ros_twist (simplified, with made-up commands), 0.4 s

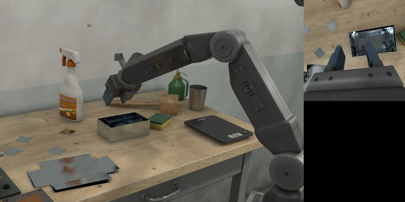R 586 -186 153, 56 -31 -77, -48 -88 0, 50. Camera -28 902 564, 38 -87 -31, -90 -42 7

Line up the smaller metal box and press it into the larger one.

finished: true
